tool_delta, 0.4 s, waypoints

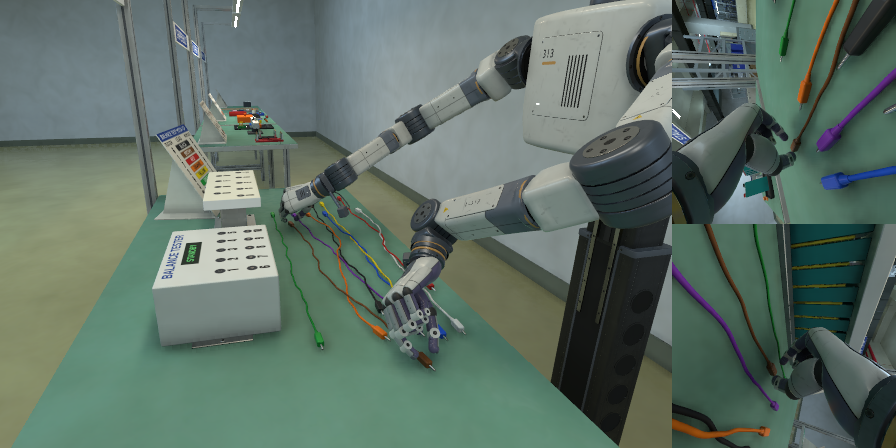R -135 396 1201, -30 71 64, -91 0 -42, 10, tips 15 29 124, 15 64 125, 6 44 74, -10 40 66, -21 39 59. L 133 396 562, 27 71 -65, 92 0 39, 10, tips 15 -29 124, 15 -64 125, 7 -43 75, -10 -40 66, -21 -39 60. Camera 421, 0 33 95, 100 0 0

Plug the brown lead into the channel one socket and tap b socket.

R509500508500498500493t500505500i500496500m500500500r500500500l500500500 L508500508500498500492t500494500i500504500m500500500r500500500l500500500
